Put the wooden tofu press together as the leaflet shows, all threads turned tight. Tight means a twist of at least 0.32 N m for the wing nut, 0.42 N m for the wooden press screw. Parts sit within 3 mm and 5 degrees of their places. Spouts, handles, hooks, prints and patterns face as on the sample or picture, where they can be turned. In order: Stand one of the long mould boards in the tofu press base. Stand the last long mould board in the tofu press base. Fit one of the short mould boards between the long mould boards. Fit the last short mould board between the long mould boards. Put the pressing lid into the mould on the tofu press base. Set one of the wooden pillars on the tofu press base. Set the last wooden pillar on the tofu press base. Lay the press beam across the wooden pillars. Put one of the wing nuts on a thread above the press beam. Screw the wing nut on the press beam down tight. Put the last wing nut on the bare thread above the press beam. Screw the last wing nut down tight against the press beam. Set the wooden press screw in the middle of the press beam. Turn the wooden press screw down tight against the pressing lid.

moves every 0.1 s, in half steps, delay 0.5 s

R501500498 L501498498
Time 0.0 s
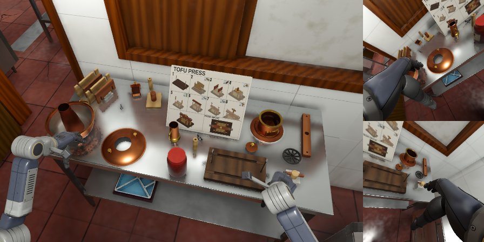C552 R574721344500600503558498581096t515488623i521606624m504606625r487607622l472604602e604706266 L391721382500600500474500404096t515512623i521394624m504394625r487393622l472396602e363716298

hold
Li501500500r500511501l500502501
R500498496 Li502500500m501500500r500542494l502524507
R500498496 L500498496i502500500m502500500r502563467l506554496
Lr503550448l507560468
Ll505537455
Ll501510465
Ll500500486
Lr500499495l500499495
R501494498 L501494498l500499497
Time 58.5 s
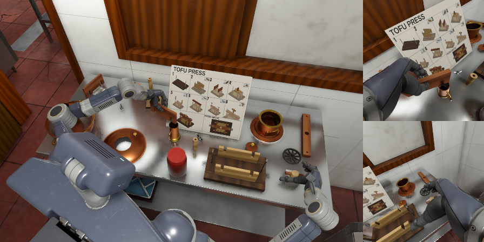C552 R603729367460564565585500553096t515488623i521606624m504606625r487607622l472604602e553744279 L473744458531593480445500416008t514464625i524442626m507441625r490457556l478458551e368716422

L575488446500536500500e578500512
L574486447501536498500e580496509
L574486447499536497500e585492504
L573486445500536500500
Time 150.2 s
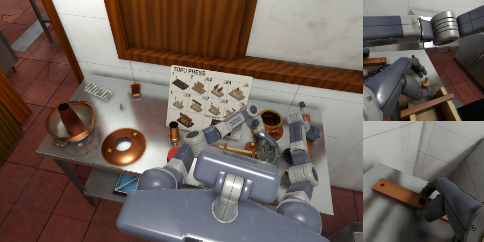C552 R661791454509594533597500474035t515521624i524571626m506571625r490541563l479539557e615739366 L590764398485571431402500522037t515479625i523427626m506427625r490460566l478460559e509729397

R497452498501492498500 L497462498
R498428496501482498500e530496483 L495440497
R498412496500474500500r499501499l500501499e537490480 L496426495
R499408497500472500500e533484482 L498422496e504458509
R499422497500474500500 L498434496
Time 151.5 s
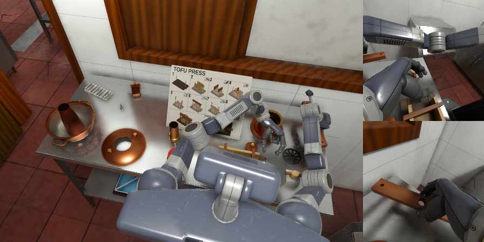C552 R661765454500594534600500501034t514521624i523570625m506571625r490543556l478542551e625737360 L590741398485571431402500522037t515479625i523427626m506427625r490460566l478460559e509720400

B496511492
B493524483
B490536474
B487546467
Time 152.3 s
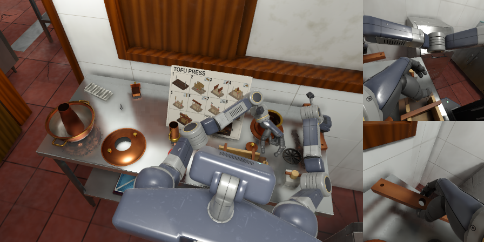C552 R660765449501594534600500497034t514521624i523570625m506571625r490543556l478542551e622737357 L587742395482571432403500526037t515479625i523427626m506427625r490460566l478460559e506720401

B485556460
B486549464
R498498499 B488541470
B491531478
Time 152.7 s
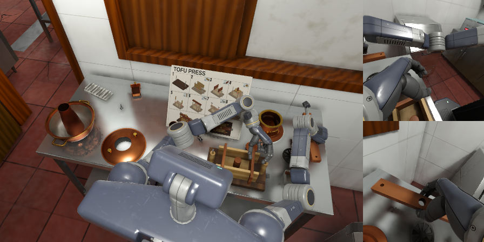C552 R651764431506594534599500485034t514521624i523570625m506571625r490543556l478542551e604737345 L572741386474571435407500537037t515479625i523427626m506427625r490460566l478460559e493720401

B494519486
hold
hold
R503498495 L502500497 B500500500
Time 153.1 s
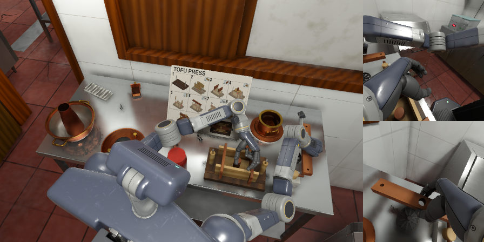C552 R640764415510594533596499473034t514521624i523570625m506571625r490543556l478542551e583737334 L557741380467571438412500548037t515479625i523427626m506427625r490460566l478460559e481719404

R498484496 L488500505500494500500
R485464498500496500500 L470498517498490499500
R467448497501486498500 L456498528498486499500
R457448494500476500500 L456500533498482499500
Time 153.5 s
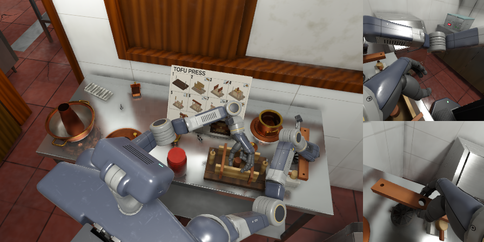C552 R637764410511594532595499470034t514521624i523570625m506571625r490543556l478542551e575737331 L552741379465571439414501551037t515479625i523427626m506427625r490460566l478460559e476719405

R452462491499468502500 L454500536498478499500
R448474494500464500500 L450502539498476499500
R444486493500464500500 L444502542497476501500e421526529
R441490494500464500500 L439502546497474501500
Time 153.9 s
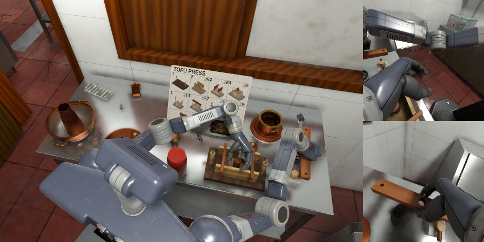C552 R636760410510594533596500472034t514521624i523570625m506571625r490543556l478542551e575736331 L550741381468571437411501546037t515479625i523427626m506427625r490460566l478460559e472722408

R439492493500464500500e501518473 L437502550497474501500
R441494494500464500500 L438502548498474499500
R443494495499464502500 L441502547498472499500
R443494495499464502500 L441502547497472501500e424520500
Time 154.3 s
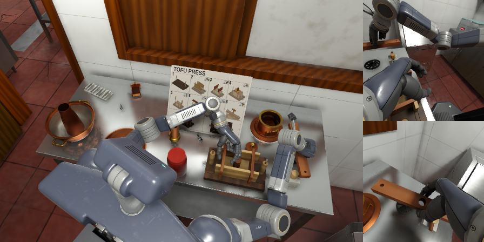C552 R624753408501594534600499500034t514521624i523570625m506571625r490543556l478542551e576741323 L539742390481570431404501528037t515479625i523427626m506427625r490460566l478460559e452731417

R444494493500464500500 L439502546497474501500
R442494492502464501500 L439502546497474501500
R441494494501464503500 L439502546497474501500
R443494495499464502500 L439502546500474500500
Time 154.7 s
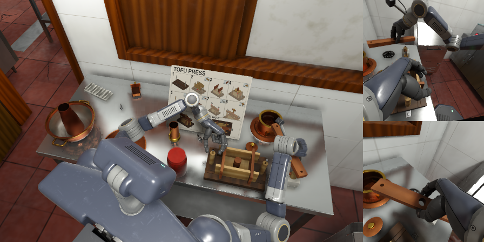C552 R613752407493594533597499523034t514521624i523570625m506571625r490543556l478542551e576745318 L528743400494569428401502511037t515479625i523427626m506427625r490460566l478460559e438736419

R443496495500464500500e499504490 L442502545498474499500e439514482
R443494495500464500500e500504491 L442504545497472501500e442512481
R444494493500464500500e498504495 L440502544497474501500e447512479
R444494493499464502500e499504497 L440502544497474501500
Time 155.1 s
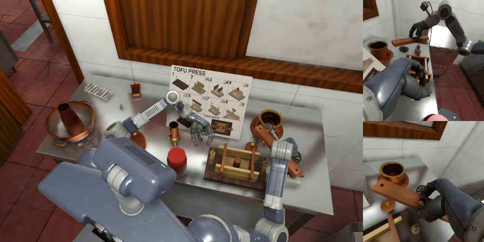C552 R600751406484594530587500549034t514521624i523570625m506571625r490543556l478542551e575748314 L516743410509567427401502489037t515479625i523427626m506427625r490460566l478460559e422741418

R443496495499464502500e498502499 L442502545498474499500
R443496495502464501500 L442502545500474500500
R443494495502464501500 L444502542499474502500
R443494495500464500500i500493499m500494498 L449502538497476501500
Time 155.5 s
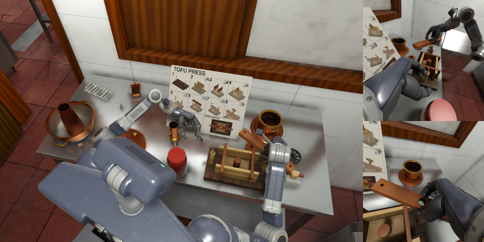C552 R587750405476594524571500571034t514521624i523570625m506571625r490543556l478542551e575750312 L503744421524566429405501469037t515479625i523427626m506427625r490460566l478460559e408745414

R443496495500464500500 L455502534498478499500
R446500494499466502500 L460502530500482500500
R462512494499476502500 L466500524499486502500e481498489
R480520498500488500500 L473500519499488502500e483496493
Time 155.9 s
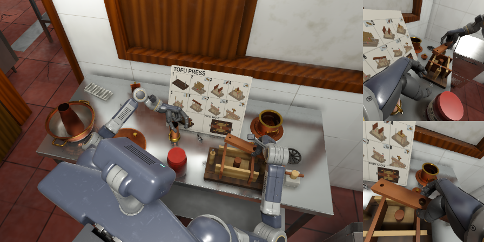C552 R575750404470594517549500587034t514521624i523570625m506571625r490543556l478542551e574751311 L491745431538565435413501450037t515479625i523427626m506427625r490460566l478460559e398748408

R492514498 L485500510500492500500e491500495
hold
hold
hold
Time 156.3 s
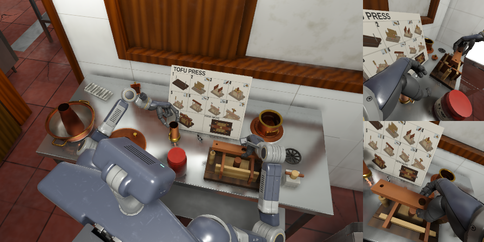C552 R563750403467594508525500597034t514521624i524570626m507571625r490543556l478542551e573751313 L482745439548565440422500437037t515479625i523427626m506427625r490460566l478460559e392751403

hold
L502498497
R502498497 L503498495
hold
hold
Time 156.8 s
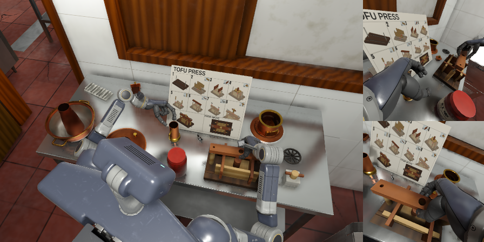C552 R561753403467594507522500598034t514521624i524570626m507571625r490543556l478542551e572753312 L480745441551564443425500434037t515479625i523427626m506427625r490460566l478460559e389750401

hold
R496502500502502501500
R495504502502504501500t503513497
R496504500502504501500
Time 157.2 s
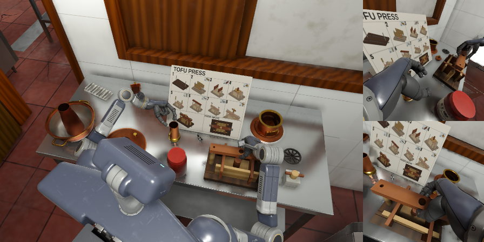C552 R562753403467594507522500598034t514521624i524570626m507571625r490543556l478542551e572753312 L480745441550564443425500434037t515479625i523427626m506427625r490460566l478460559e390750401

R497504498
R499506497
R501508498
R501508498
R499510497
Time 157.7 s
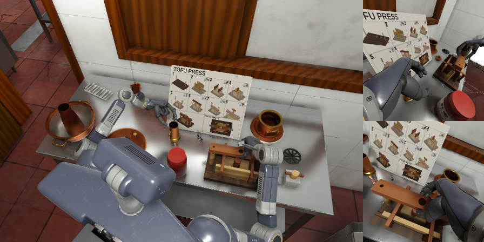C552 R561753403466594508523500597034t515521624i524570626m507571625r490543556l478542551e572754312 L480745441550564442425500434037t515479625i523427626m506427625r490460566l478460559e390750401

R499510497
R499510497
Rt500513498i498492499
hold
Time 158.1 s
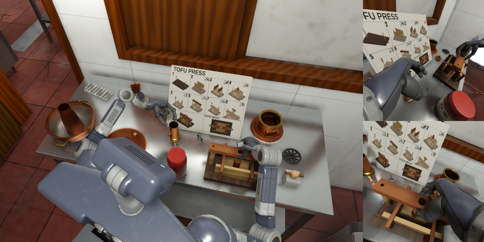C552 R561755403466594509524499597034t516521624i524571626m507571625r490543556l478542551e571755312 L480745441550564443425500434037t515479625i523427626m506427625r490460566l478460559e390750401

hold
R499504497
R499500497
R499494497
R499490497
hold
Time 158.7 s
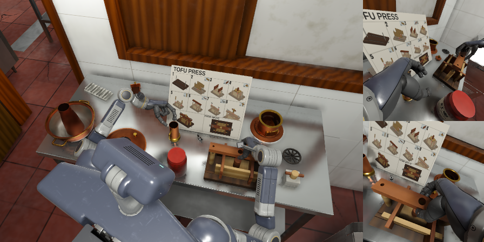C552 R561755403466594510524499597034t516521624i524570626m507571625r490543556l478542551e570756311 L480745441551564443425500434037t515479625i523427626m506427625r490460566l478460559e390750401

hold
hold
hold
R502498497501498503500
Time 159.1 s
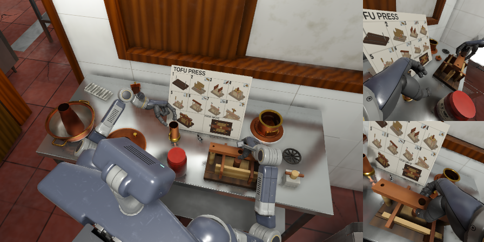C552 R561754403466594509524500597034t515521624i523570626m507571625r490543556l478542551e571755312 L480745441550564442425500434037t515479625i523427626m506427625r490460566l478460559e390751401

R502498497502496504500
R502500497
R499502497t500514497
R499506497
R499508497
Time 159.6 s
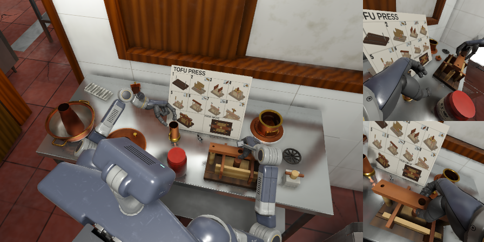C552 R561754403466594509524500597034t515521624i523570626m507571625r490543556l478542551e571755312 L480745441550564443425500434037t515479625i523427626m506427625r490460566l478460559e390750401

R499508497
R499512497
Re500500496
hold
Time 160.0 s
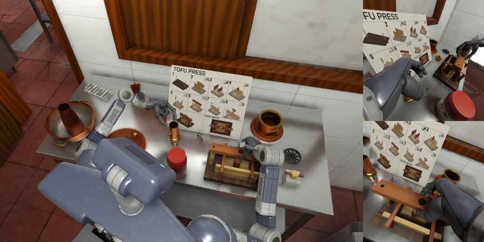C552 R561754403464593509522499597034t515521624i523570626m507571625r490543556l478542551e571755312 L480745441550564442425500434037t515479625i523427626m506427625r490460566l478460559e390750401

hold
hold
R499504497
R499500497
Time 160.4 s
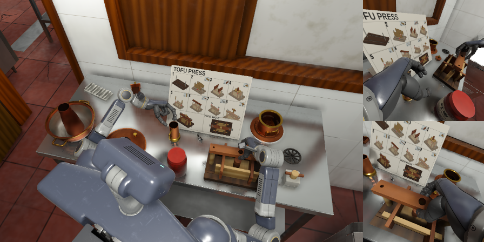C552 R561755403465593510522498597034t514521624i523570626m507571625r490543556l478542551e570756311 L480745441551564443425500434037t515479625i523427626m506427625r490460566l478460559e390750401

R499494497
R499490497
hold
R498494496
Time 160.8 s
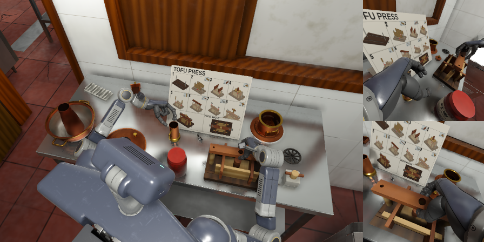C552 R561755403465593510522498597034t514521624i523570626m507571625r490543556l478542551e571755311 L480745441551564442425500434037t515479625i523427626m506427625r490460566l478460559e390750401

hold
hold
R501498498499504502500
R501498498499506502500
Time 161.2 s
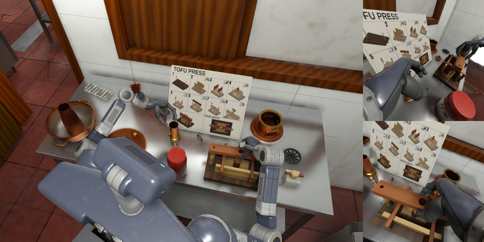C552 R561754403464593509522499597034t514521624i523570626m507571625r490543556l478542551e571755311 L480745441550564442425500434037t515479625i523427626m506427625r490460566l478460559e390750401

R499500497
R498504496
R499506497t503513498
R499508497
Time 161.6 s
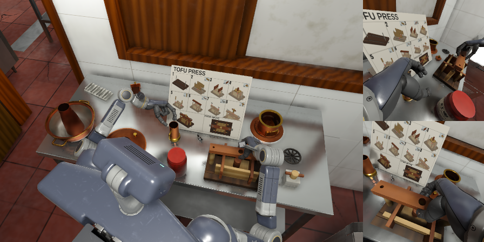C552 R561753403464593509523499597034t514521624i523570626m507571625r490543556l478542551e571755311 L480745441550564443425500434037t515479625i523427626m506427625r490460566l478460559e390750401

R499508497
R499508497
hold
hold
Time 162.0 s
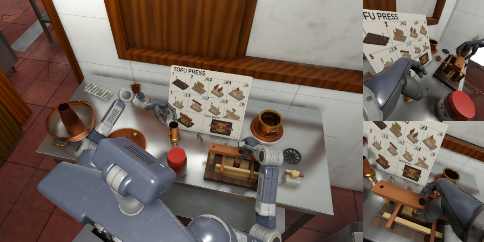C552 R561754403464593510525500597034t514521624i523570626m507571625r490543556l478542551e571755311 L480745441550564442425500434037t515479625i523427626m506427625r490460566l478460559e390750401

hold
R502490497502500505500
R504484498504500509500
R501488498503500506500
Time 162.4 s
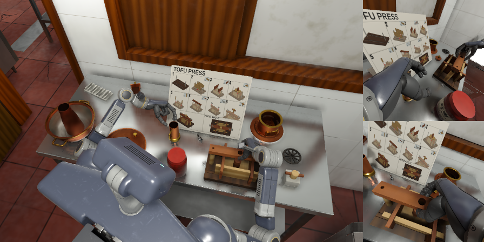C552 R561756403464593510525500597034t514521624i523570626m507571625r490543556l478542551e570756311 L480745441550564442425500434037t515479625i523427626m506427625r490460566l478460559e390750401

R501494498
hold
R499498497
hold
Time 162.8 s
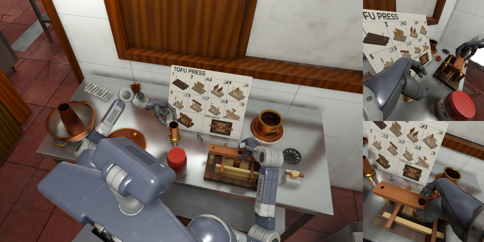C552 R561755403462592510525500597034t515521624i523570626m507571625r490543556l478542551e570756311 L480745441551564442425500434037t515479625i523427626m506427625r490460566l478460559e390750401

hold
hold
R498500496
hold
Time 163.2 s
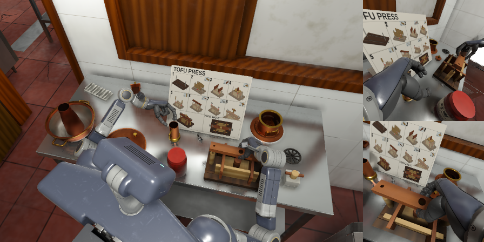C552 R561754403460591511525499597034t515521624i523570626m507571625r490543556l478542551e570756311 L480745441550564442425500434037t515479625i523427626m506427625r490460566l478460559e390750401

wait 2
R498506499499498497500
R498512499497498494500
R498508499
hold
R499498497
hold
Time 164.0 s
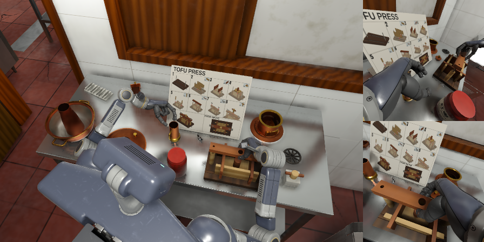C552 R561754403460591511525499597034t514521624i523570626m507571625r490543556l478542551e570756311 L480745441550564442425500434037t515479625i523427626m506427625r490460566l478460559e390750401

hold
R499500497501500498500
R499500497502498497500t501514497i500492498m499495499
R499504497
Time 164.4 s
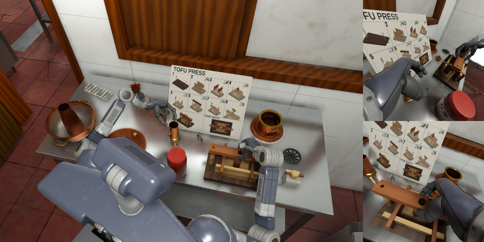C552 R561756403462592509524500597034t515521624i523570626m507571625r490543556l478542551e570756311 L480745441550564442425500434037t515479625i523427626m506427625r490460566l478460559e390750401

R499508497
R499516497
R499522497
R499522497
R498516499
R499508497
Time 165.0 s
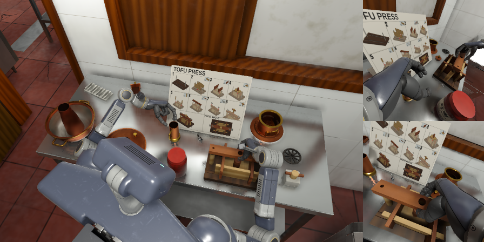C552 R561757403464593510523499597034t514521624i524570626m506571625r490543556l478542551e569757310 L480745441550564442425500434037t515479625i523427626m506427625r490460566l478460559e390750401

hold
R499500497
hold
Rt501510498i499494499m500496499
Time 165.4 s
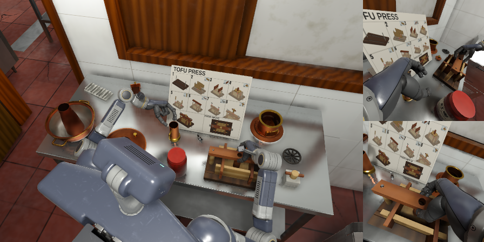C552 R561761403464593510523499597034t514521624i524570626m506571625r490543556l478542551e567759309 L480745441550564443425500434037t515479625i523427626m506427625r490460566l478460559e390750401

Rt500503500i500498500m500499500
Rt500499500i500501500m500501500
Rt500498500i500502500m500502500
Rt500497500i500503500m500503500
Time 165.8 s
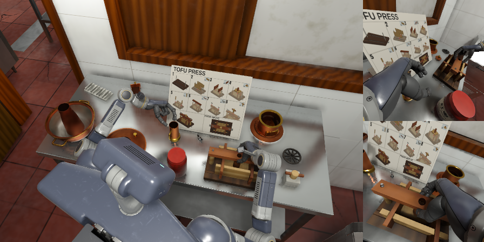C552 R561762403464593510523499597034t515521624i524570626m506571625r490543556l478542551e567760309 L480745441551564443425500434037t515479625i523427626m506427625r490460566l478460559e390750401

Rt500496500i500504500m500504500
Rt500493500i500509499m500507500r500500503l501498502
Rt500495500m500506500r500499504l500499503
Ri500504500r500498507l501498506
Rr500499504
Rr500501503l500500502
Rr500500502l500500502
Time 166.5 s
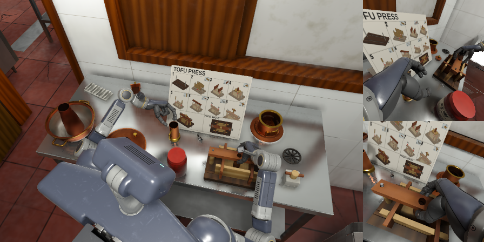C552 R561762403464593510523499597044t514517624i524575626m506576625r490543556l478542551e567760309 L480745441550564442425500434037t515479625i523427626m506427625r490460566l478460559e390750401

Rr500500502
hold
R499496497r500499501l500500501
R499486497r500499501
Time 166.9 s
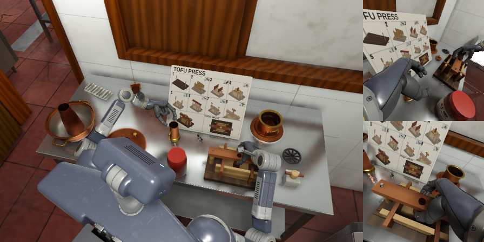C552 R561762403464593510523499597053t514512624i524581626m506581625r490541563l479539557e567760309 L480745441550564443425500434037t515479625i523427626m506427625r490460566l478460559e390750401

R501474498r500499501e515484506
R499470497e518480508
R499472497
hold
R498494499
R499498497
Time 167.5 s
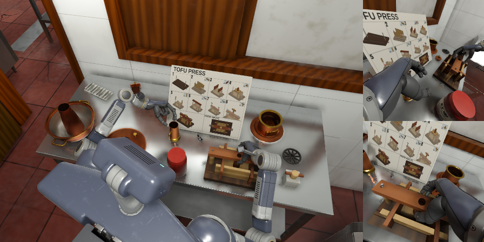C552 R561761403464593510523499597053t514512624i524581626m506581625r490540565l478539559e567759309 L480745441550564442425500434037t515479625i523427626m506427625r490460566l478460559e390750401

hold
hold
hold
hold
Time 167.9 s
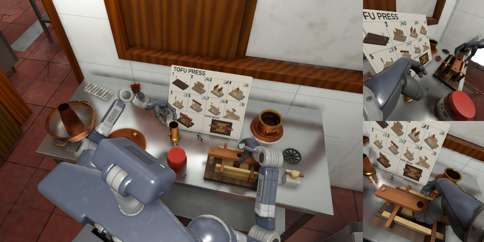C552 R561756403464593510523499597053t514512624i524581626m506581625r490540566l478539559e570756310 L480745441550564442425500434037t515479625i523427626m506427625r490460566l478460559e390751401

R501498498
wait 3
Li500499500m500501500
Lt500507501i499490502m499508496
Lt500519501i496479501m499522479
Lt500528499i493473498m500528459
Lt500525497i494478496m501519460
Li496488497m501506476
Lm501500489
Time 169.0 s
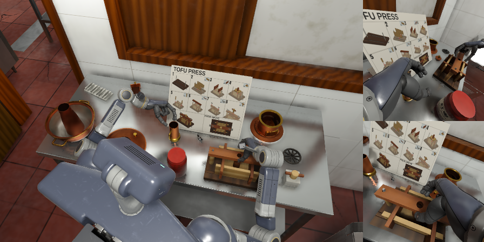C552 R561756403464593510523499597053t514512624i524581626m506581625r490540566l478539559e570756310 L480745441550564442425500434037t515479625i523427626m506427625r490460566l478460559e390751401

hold
Lm500499497
L494502503503502502500t500493501i499508501
L480506514509504505500t500489501i499511501m500500499
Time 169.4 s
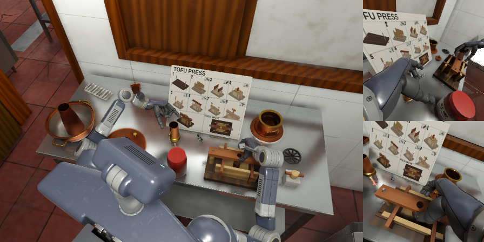C552 R561756403464593510523499597053t514512624i524581626m506581625r490540566l478539559e570756310 L480745441550564442425500434063t515506625i517398625m506457586r490460566l478460559e390751401

L467512525514504508500t500486501i500514501
L455516534518504508500t500488500i500514500
L446520543524508511500t500488500i500514500
L439522551528510516500t500487500i500513500e483472509
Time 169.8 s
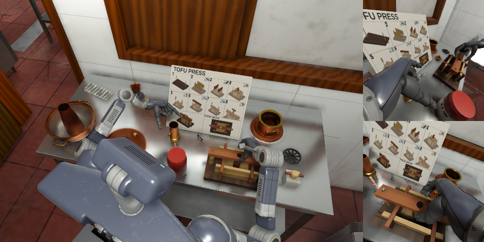C552 R561756403464593510523499597053t514512624i524581626m506581625r490540566l478539559e570756310 L480745441550564443425500434071t515512623i516394624m506457575r490460566l478460559e390751401

L434526552530510517500t500487500i500513500e482470508
L433526554530508517500t500489500i500512500e485476505
L433526554530508517500t500491500i500512500e488480505
L433528554531510518500t500491500i500504500e490480506
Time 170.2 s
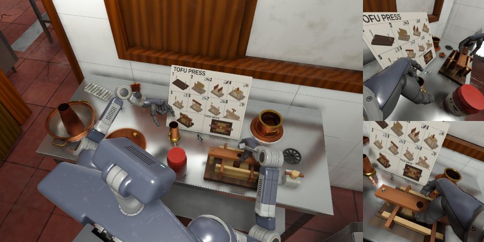C552 R561756403464593510523499597053t514512624i524581626m506581625r490540566l478539559e570756310 L472749448544574449422503437045t515495624i515414625m506456574r490460566l478460559e388748402

L433528554531510518500t500491500i500505500
L433528554531510518500t501498499i501504499
L434528552532510516500t501495498i501510498m500500498r500500498l501500498
L434528552531508515500t500499500i500501500m499500500r500500501l501501500
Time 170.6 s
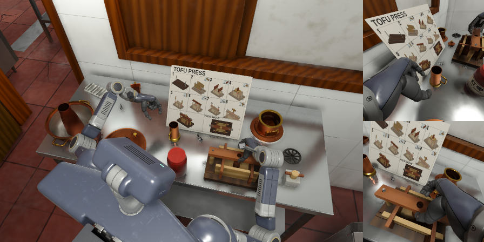C552 R561756403464593510523499597053t514512624i524581626m506581625r490540566l478539559e570756310 L459755459533586462418506443025t515482624i515428625m506457574r490460566l478460559e385743403

L432528551530508517500t500495500i500502500m500500499r500500499l501500500e493488501
L434528552531510518500t500492499i500504499m500500497r500500497l500500498e493488501
L434530552531510518500t500501500i500499500m500500501r500500501l500500501e498494503
L433530554531510518500t499503501i499496501r500500502e501498503
